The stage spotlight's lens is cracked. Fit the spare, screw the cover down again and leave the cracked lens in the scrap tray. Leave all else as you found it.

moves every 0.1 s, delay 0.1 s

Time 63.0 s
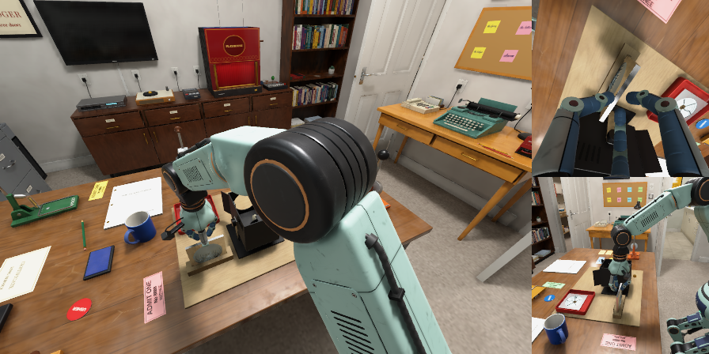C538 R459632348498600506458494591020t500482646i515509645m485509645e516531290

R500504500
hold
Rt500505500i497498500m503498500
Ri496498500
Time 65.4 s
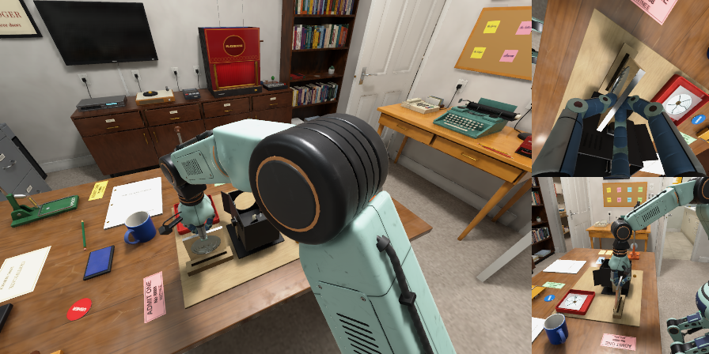C538 R459625348497600506458494591002t500486646i503504645m493504644e518529289

hold
R500485501
R500469502
R502457503i478483479
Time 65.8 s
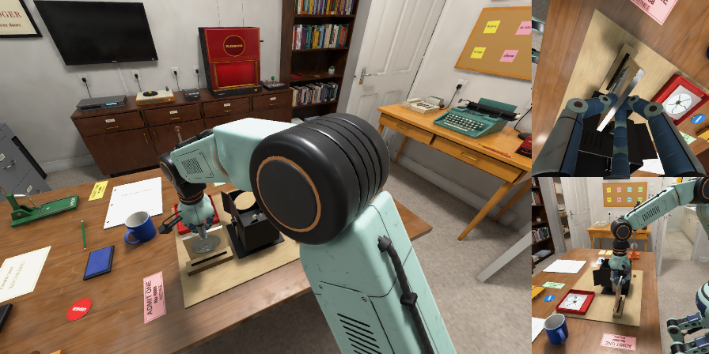C538 R459623348498600506458494591002t500486646i503504645m493504644e519528288

R504453505499500500500
R507452510498500499500
R510455515
R515460522499499499500i479482480
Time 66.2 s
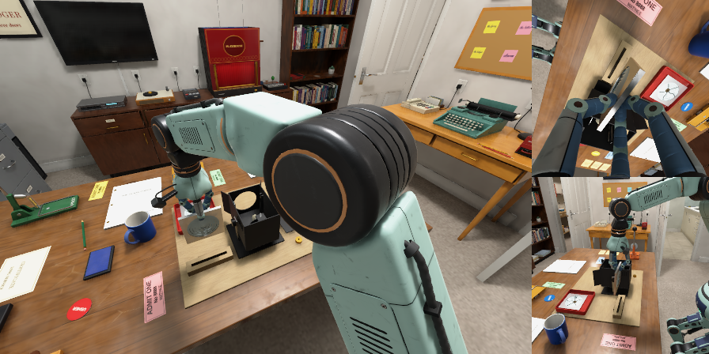C538 R461603350498600505458495591002t500486646i503504645m493504644e522526286

R519467528
R524479534499500499500
R527490538
R528499540499500500500
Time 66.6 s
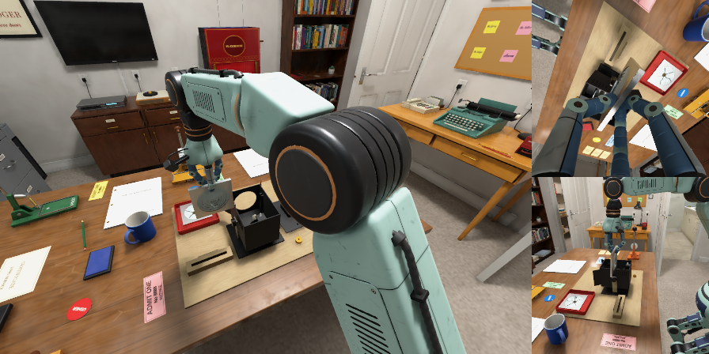C538 R469588362499600503458497591002t500486646i504504645m493504644e523528291

R528504540
R528506540499500499500
R527506537
R521505530
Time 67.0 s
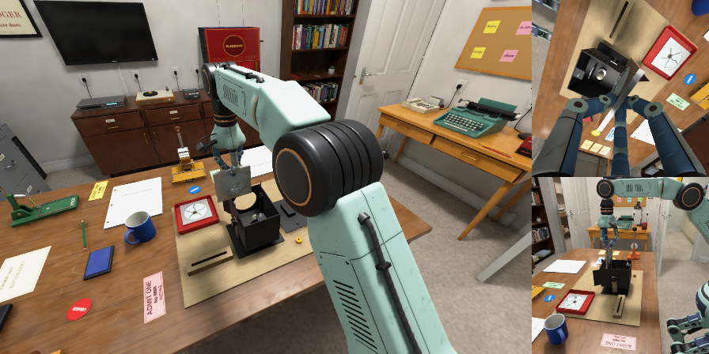C538 R482589379499600501458499591002t500486646i504504646m493504644e524537303

R515503522
R508502511
hold
Rt499523486i480482481
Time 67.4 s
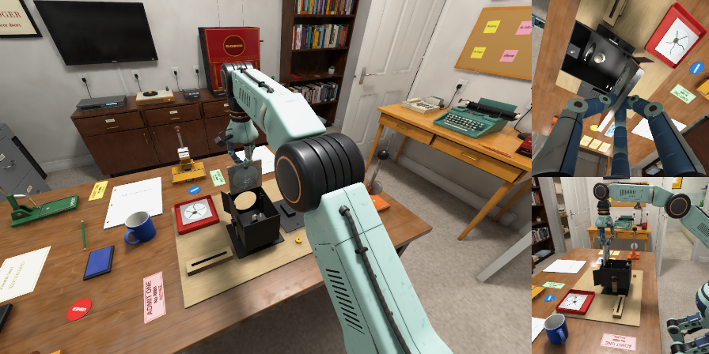C538 R489591389499600501457499590002t500486646i504504646m493504644e525544311

hold
R501500500
R503503502496499503500
R505506503493499505500
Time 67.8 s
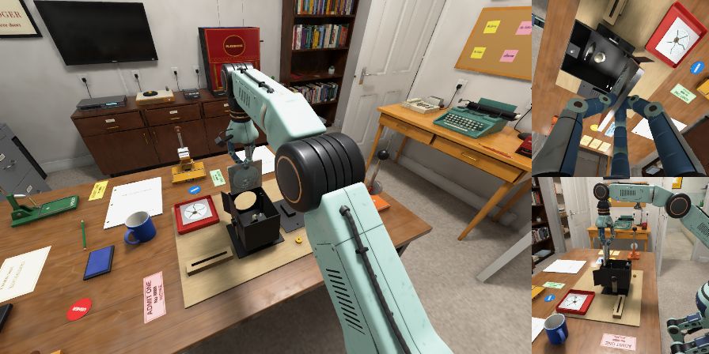C538 R489591389500600501457499591002t500486646i504504646m493504644e525544311

R503506503495500504500
R501503500498500501500
R500502499
R500503500
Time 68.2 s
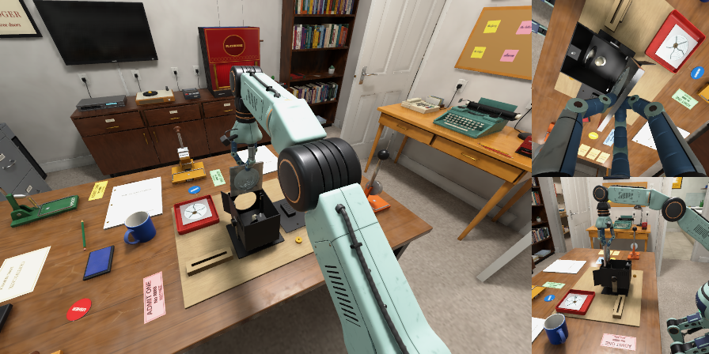C538 R491593390495600494457503590002t500486646i504504646m493504644e526548314

R502504501t499524485i481481481
R504504501
R502505501
R500505500
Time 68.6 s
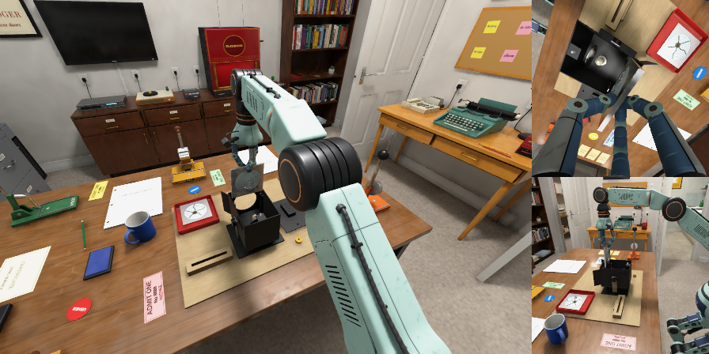C538 R491595390495600494457503590002t500486646i504504646m494504644e526547314

R498505498500500499500
R496505497501500497500
R495506498502500496500
R495507498502500496500
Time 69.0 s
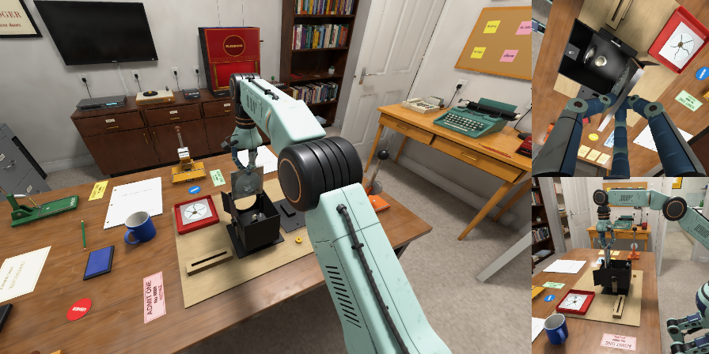C538 R491597390497600495457503590002t500486646i504504646m494504644e525547314

R497506498502500497500
R499506499
R500506500500500500500t500523487i475484478
R500505500
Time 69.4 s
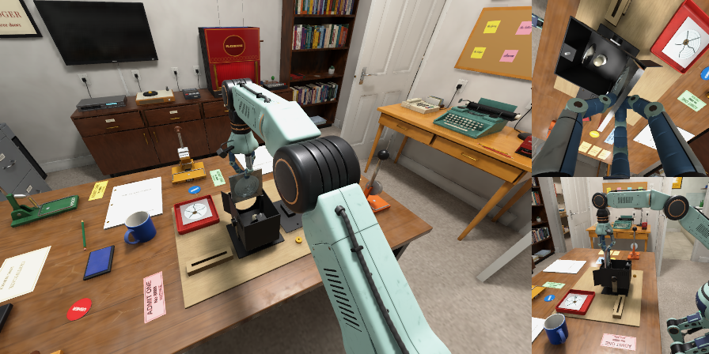C538 R489600389501600497457503590002t500486646i504504646m494504644e524546312

R500503500
hold
hold
R501509500
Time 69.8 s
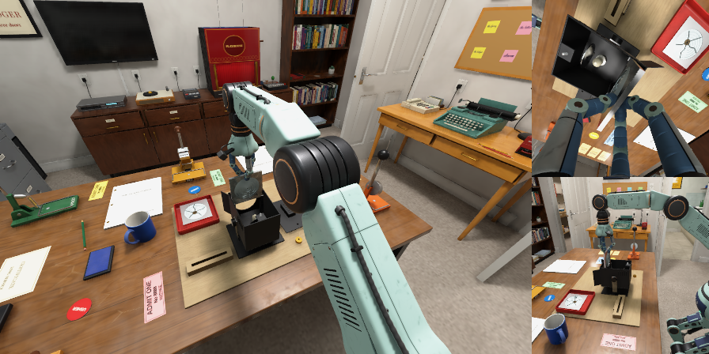C538 R489602389501600497457503590002t500486646i504504646m493504644e524546312

R501519500
R500523500
R500523499
R500523499
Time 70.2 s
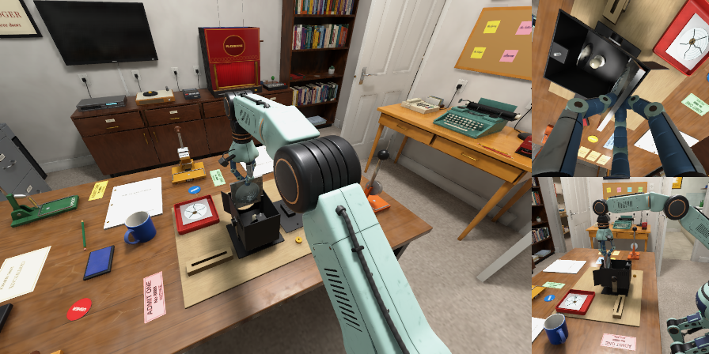C538 R489609389501600497457503590002t500486646i504504646m493504644e524546312

R500523500
R500522500
R500520500
R500515500
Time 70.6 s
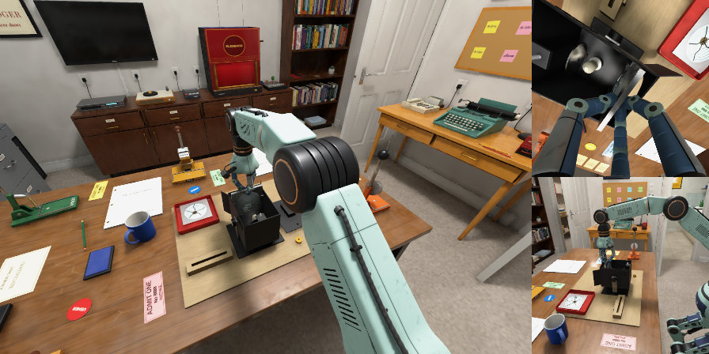C538 R489619389501600497457503590002t500486646i504504646m493504644e524546313

R500509500
R500507500
R500507500
hold
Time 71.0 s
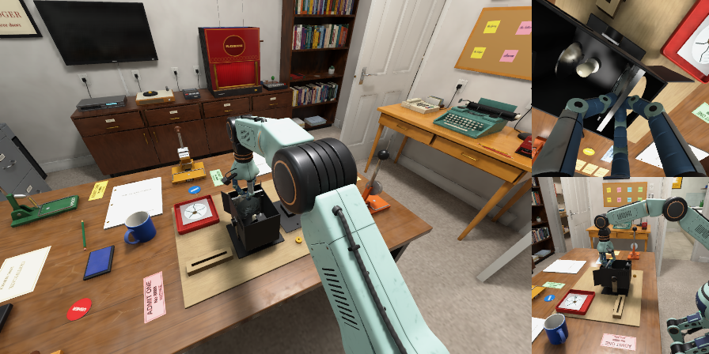C538 R489625389501600497457503590002t500486646i504504646m493504644e524547313

R500502500t500523486
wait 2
R501501499t500512494i487491490m512493492
Rt500500501i499500500m501500500
Rt500498500i502501500m498501500
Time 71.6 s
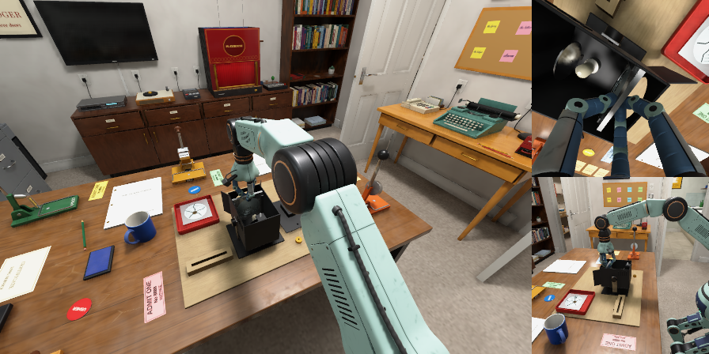C538 R490626389501600497457503590003t500486646i504504646m493504644e524547313

R500499500t500496500i503501500m497501500
R500490500t500496499i504501499m496501499
R500480500m497501500
R500477500t500501500m498501500
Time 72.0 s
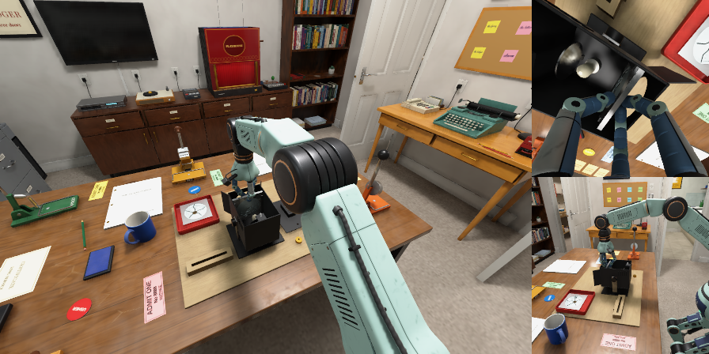C538 R490624389501600497457503590010t500482646i507506646m490506644e524547313

R500480500t500501500i506503500m498501501
R500489500i507503501m497502502
Rm496502502
Ri504501501m497502502
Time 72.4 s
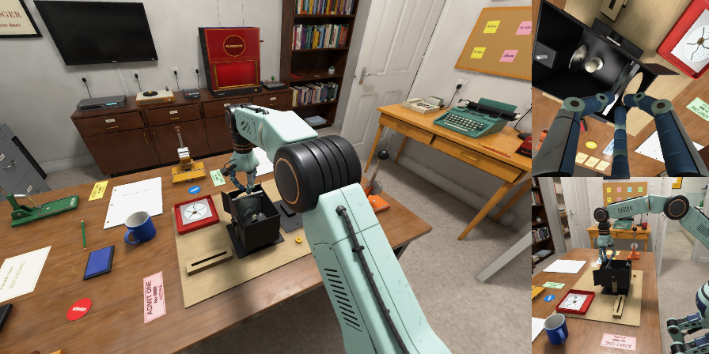C538 R490616389501600497457503590015t500482646i512508645m488507644e524545312

Rm498501501
R501499500501501500500t500493501i506503501m493504501
R508492502505505502500t500484500i514508500m486508500
R515486503510510505500m487508500
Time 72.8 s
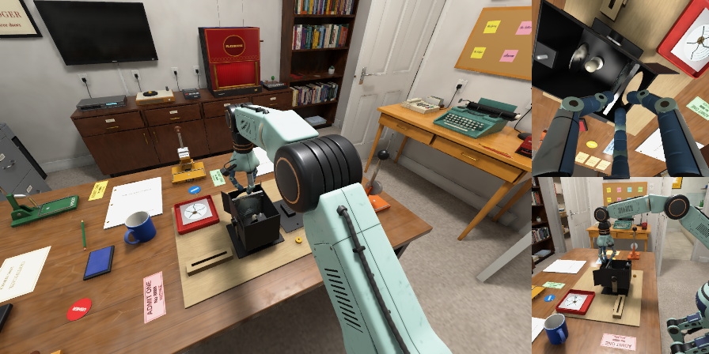C538 R490615389500600498458502591026t500478647i518511647m482510646e524545312

R520486502516517508500
R522490502520523511500t500497500i504502500
R523494502522526515500
R524496503522528517500
